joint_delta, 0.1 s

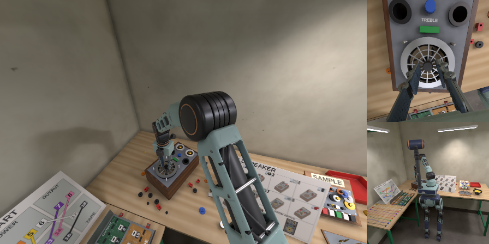R joints -41 41 6 91 -6 48 54, 412 389 952, 0 0 -100, -7 -100 0, 38. Torso joints 420. Base. Head 17 35. Camera 5 160 1574, 79 23 -57, 29 -96 0

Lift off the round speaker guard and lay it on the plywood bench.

R500504499502499492500500 B500500500
